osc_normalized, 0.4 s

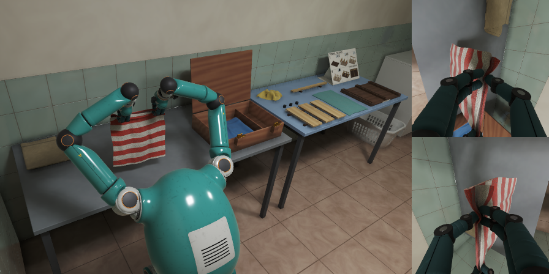R 443 -63 388, 59 -1 -81, -81 1 -59, 0, tips 0 -10 145, 12 6 146, -12 6 146. L 449 108 388, 58 0 -82, 82 0 58, 1, tips 0 16 145, 12 -2 145, -12 -3 145. Base. Camera -794 521 1153, 67 -49 -55, -55 -83 8

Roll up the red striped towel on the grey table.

[-0.157, -0.071, -0.018, 0.000, 0.000, 0.000, 1.00, 0.000, 0.000, 0.000, 0.000, 0.000, 0.000, 0.000, 0.000, 0.000, -0.175, -0.089, -0.018, 0.000, 0.000, 0.000, 1.00, 0.000, 0.000, 0.000, 0.000, 0.000, 0.000, 0.000, 0.000, 0.000, 0.000, 0.000, 0.000]
